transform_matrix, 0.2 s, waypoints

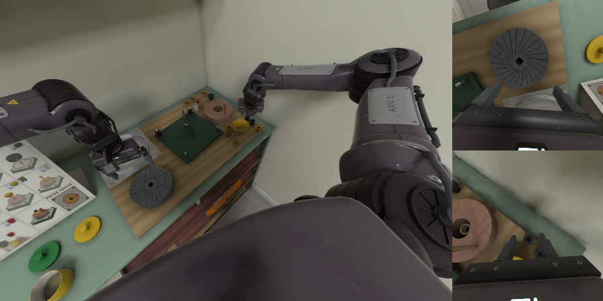R 620 -393 921, 44 -24 -87, -47 -88 0, 47. L 487 152 971, 0 0 -100, 0 100 0, 110. Base. Head -25 54. Camera 122 -32 1440, 52 -25 -82, -43 -90 0
right matrix: 0.764 -0.472 0.440 0.620 -0.409 -0.882 -0.236 -0.393 0.499 0.001 -0.866 0.921; gripper: 0.047
left matrix: -1.000 0.000 -0.002 0.487 0.000 1.000 0.000 0.152 0.002 0.000 -1.000 0.971; gripper: 0.110
base: 0.000 0.000 0.000
head: -0.441 0.951

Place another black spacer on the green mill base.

right matrix: 0.766 -0.466 0.443 0.620 -0.407 -0.885 -0.228 -0.393 0.498 -0.006 -0.867 0.901
